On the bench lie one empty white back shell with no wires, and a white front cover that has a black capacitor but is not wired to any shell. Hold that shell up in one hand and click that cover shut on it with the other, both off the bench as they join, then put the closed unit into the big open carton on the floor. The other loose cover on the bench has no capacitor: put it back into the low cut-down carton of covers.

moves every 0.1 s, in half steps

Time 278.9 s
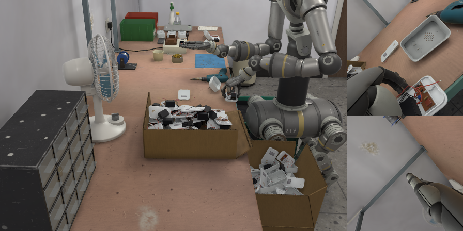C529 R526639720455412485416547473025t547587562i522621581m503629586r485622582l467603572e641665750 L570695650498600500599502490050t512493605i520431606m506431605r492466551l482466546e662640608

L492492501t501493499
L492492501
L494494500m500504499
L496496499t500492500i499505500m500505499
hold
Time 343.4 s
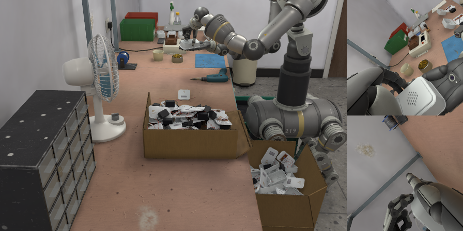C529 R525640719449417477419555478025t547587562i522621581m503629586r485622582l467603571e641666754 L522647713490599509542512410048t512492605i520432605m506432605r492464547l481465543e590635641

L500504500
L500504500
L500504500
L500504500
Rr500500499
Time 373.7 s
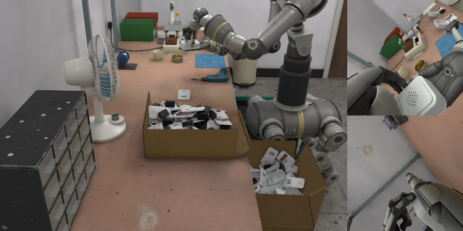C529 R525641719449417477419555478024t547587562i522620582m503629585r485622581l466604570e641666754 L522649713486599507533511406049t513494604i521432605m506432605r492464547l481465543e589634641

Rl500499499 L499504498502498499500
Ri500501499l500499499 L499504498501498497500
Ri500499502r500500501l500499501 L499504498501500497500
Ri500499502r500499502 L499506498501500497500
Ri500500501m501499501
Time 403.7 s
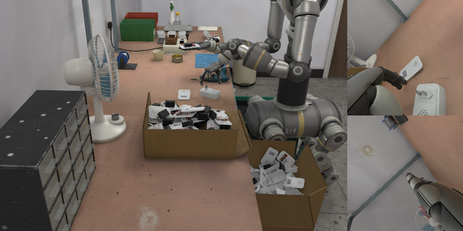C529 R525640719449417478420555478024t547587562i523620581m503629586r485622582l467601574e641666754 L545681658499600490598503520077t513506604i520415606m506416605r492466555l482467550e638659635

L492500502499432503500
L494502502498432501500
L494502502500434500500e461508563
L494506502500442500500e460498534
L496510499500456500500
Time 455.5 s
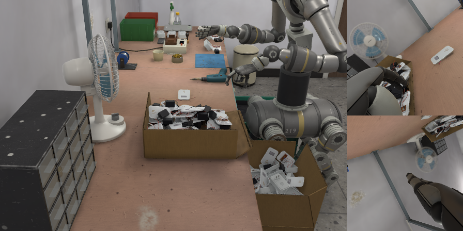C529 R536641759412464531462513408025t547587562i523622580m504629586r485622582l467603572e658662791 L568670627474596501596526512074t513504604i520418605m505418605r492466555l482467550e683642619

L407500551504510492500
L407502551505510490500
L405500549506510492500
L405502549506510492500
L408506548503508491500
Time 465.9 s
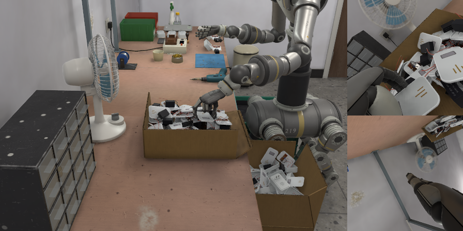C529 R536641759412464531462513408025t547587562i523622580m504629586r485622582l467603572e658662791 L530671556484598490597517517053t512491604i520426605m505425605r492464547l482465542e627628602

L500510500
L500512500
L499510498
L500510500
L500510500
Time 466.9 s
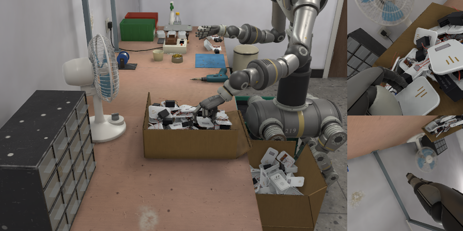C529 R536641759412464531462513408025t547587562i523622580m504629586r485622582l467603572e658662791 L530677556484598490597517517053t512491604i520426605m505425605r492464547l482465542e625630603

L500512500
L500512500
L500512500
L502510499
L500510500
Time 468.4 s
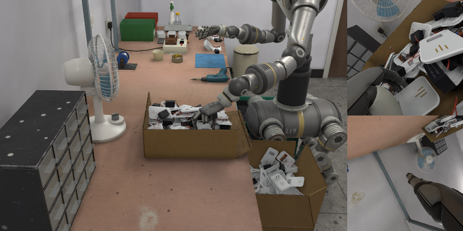C529 R536641759412464531462513408025t547587562i523622580m504629586r485622582l467603572e658662791 L530683556485598490597517517053t512492604i520426605m505426605r492464547l482465542e623631605

hold
hold
hold
L499502498t500493500i500504500m500503500
L497502499t499500500i500501500m500501500
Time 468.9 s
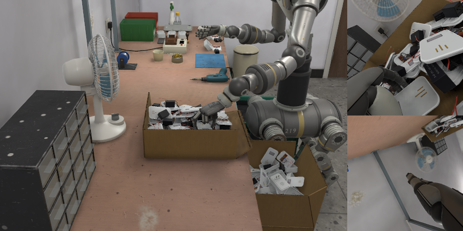C529 R536641759412464531462513408025t547587562i523622580m504629586r485622582l467603572e658662791 L530683556484598490597517518054t512492604i520426605m505425605r492464547l482465542e623631605

L496502501t500501500i500499500m500499500
L496504501
Li500499500
Lt501500500i500499500m500499500
Lt501503500i500496500m500495500
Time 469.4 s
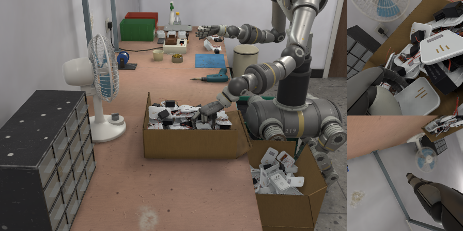C529 R536641759412464531462513408025t547587562i523622580m504629586r485622582l467603572e658662791 L529683556484598490597517518057t511494604i520425605m505425605r492464547l482465542e622631606

Lt501508500i500494500m500491500r500500502l500501501
Lt502509500i500496500m500491500r500501503l500502504
L500504500t502509500i500499500m500496500r500502506l500501503
Lt502507500l501501505
L500504500r500500503
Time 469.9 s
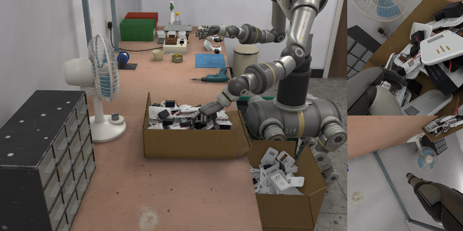C529 R536641759412464531462513408025t547587562i523622580m504629586r485622582l467603572e658662791 L529683556485598490597517517074t512505604i520420605m505417605r492466552l482467546e622631606

L500500500t501501500m500500501r500500502l501501503
L500494500t501498500r500500502
L499482498t501497500l500500501
L499470498t500497500m500501500l500500501
L500458500t499497500m500502499
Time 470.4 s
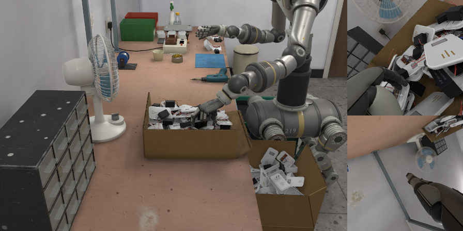C529 R536641759412464531462513408025t547587562i523622580m504629586r485622582l467603572e658662791 L529679556484598490597517517072t514503604i520420605m505417606r492466555l482467549e623630604

L501448502
L503438501m500502500
L505434503m500502500
L513434506497500503500
L520436510496498506500m500501500
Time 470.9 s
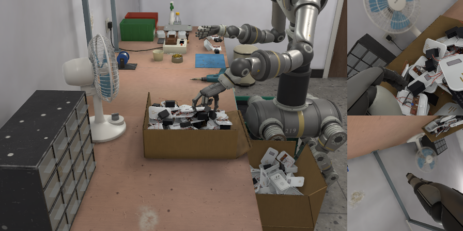C529 R536641759412464531462513408025t547587562i523622580m504629586r485622582l467603572e658662791 L531662556483598489597518517068t513501604i520420605m505420605r492466555l482467550e630626599

L528438514494496508500
L531438517493496511500
L531442517492496509500
L528448516494496508500
L523462512496498506500
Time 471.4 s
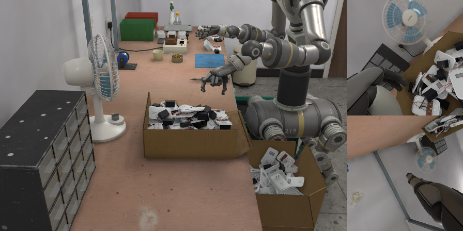C529 R536641759412464531462513408025t547587562i523622580m504629586r485622582l467603572e658662791 L538646561476595482594528520068t513501604i520420605m505420605r492466555l482467550e644623595

L514476506497498503500
L507488502
hold
hold
hold
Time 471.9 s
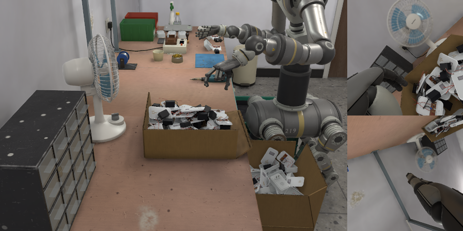C529 R536641759412464531462513408025t547587562i523622580m504629586r485622582l467603572e658662791 L540643562475595480593529520068t513501604i520420605m505420605r492466555l482467550e647623595

hold
hold
hold
hold
hold
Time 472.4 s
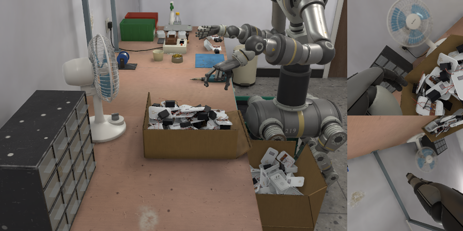C529 R536641759412464531462513408025t547587562i523622580m504629586r485622582l467603572e658662791 L540643562475595480593529520068t513501604i520420605m505420605r492466555l482467550e647623595

done
